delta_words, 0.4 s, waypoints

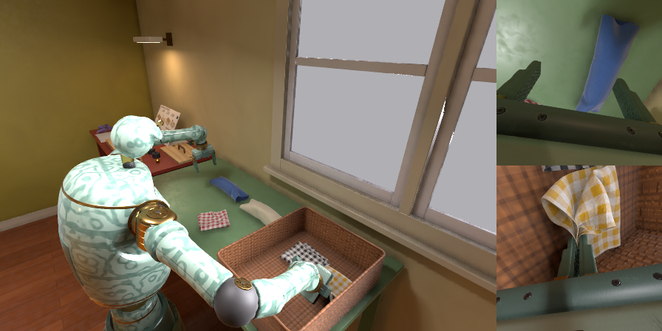R 265 782 647, 52 76 39, 60 -65 46, 3. L -241 653 1367, 11 99 8, 79 -14 60, 103. Base. Camera 819, 0 43 90, 100 0 0

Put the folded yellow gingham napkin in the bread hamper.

R left 2 down 3 near 1 tipaway 2 tipright 3 close 1 L right 0 B500500500
